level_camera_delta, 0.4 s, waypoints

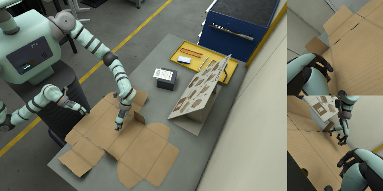R -344 905 514, 23 97 -11, 88 -26 -40, 29, tips 13 11 91, 13 69 91, 5 36 63. L -121 922 457, 0 100 0, 34 0 94, 30, tips 13 -10 91, 13 -69 91, 5 -37 62. Base. Camera 1773, 0 81 58, 100 -1 0

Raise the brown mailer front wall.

R504546498493500485499t500500500i500500501m500500500 L499528502500500500501t500501500i500499501m500500501
